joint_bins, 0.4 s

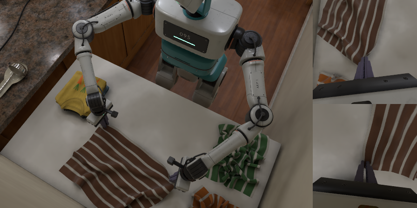R joints 87 34 -107 79 -89 71 -41, 533 -210 814, 1 0 -100, 100 -6 1, 8. L joints 81 34 -88 61 -83 72 -53, 615 213 866, 10 -27 -96, -97 -22 -4, 2. Torso joints 364. Base. Camera 862 276 2121, -38 -22 -90, -49 87 0

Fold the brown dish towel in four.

146 140 134 151 127 139 130 10 141 143 127 161 123 140 141 0 128 128 128 128
